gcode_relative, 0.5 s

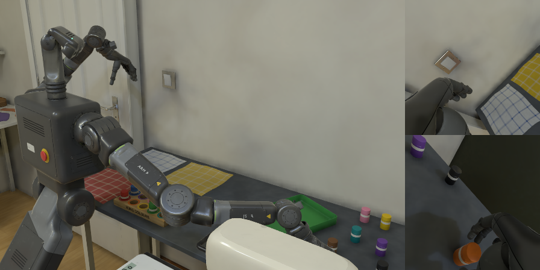R 292 -841 48, 0 0 -100, 37 -93 0, 47, tips 15 16 124, 24 78 125, 6 78 125, -10 40 66, -22 39 60. L 418 201 445, 0 0 -100, -99 10 0, 96, tips 15 12 123, 21 -106 124, 4 -106 125, -13 -107 122, -28 -104 102. Base. Camera -624 -1225 831, 69 63 -35, 68 -74 0

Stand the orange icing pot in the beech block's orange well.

T1 G91 G1 X0.0 Y0.0 Z0.0 A0.0 B0.0 C0.0 S34.6
T1 M100 (thumb) 0.0 6.0 0.0
T1 M100 (index) 0.0 -8.1 0.0
T1 M100 (middle) 0.0 -7.4 -0.1
